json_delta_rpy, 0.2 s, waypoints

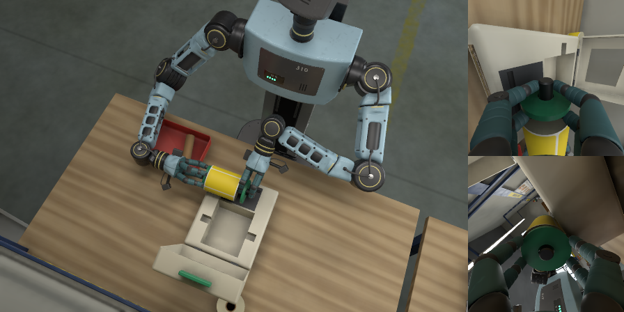R 452 -139 132, -3 100 0, -58 -2 -82, 64, tips 18 -40 131, 19 41 131, -19 39 131, -19 -39 131. L 446 4 138, 74 -5 -67, 67 -2 74, 15, tips 19 16 130, 19 -16 129, -19 -16 130, -19 16 130. Base. Camera 864 110 1315, -39 -15 -91, -38 92 2

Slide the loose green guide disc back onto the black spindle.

{"right": {"position": {"x": 0.0, "y": -0.2, "z": 0.0}, "grip": 0.45, "thumb": {"thumb_x": -1.5, "thumb_y": 17.1, "thumb_z": -2.0}, "index": {"index_x": 4.0, "index_y": -28.0, "index_z": -5.0}, "middle": {"middle_x": 4.0, "middle_y": -26.1, "middle_z": -5.0}, "ring": {"ring_x": 4.0, "ring_y": 25.0, "ring_z": -5.0}}, "left": {"position": {"x": -0.8, "y": -0.6, "z": 1.0}, "rotation": {"roll": 0.3, "pitch": 0.0, "yaw": 0.0}, "grip": 0.17, "thumb": {"thumb_x": 0.5, "thumb_y": 2.5, "thumb_z": 0.0}, "index": {"index_x": 0.0, "index_y": -3.1, "index_z": 0.0}, "middle": {"middle_x": 0.0, "middle_y": -3.1, "middle_z": 0.1}, "ring": {"ring_x": 0.0, "ring_y": 2.5, "ring_z": 0.0}}, "base": {"forward": 0.0, "left": -0.1, "turn_left": 0.0}}
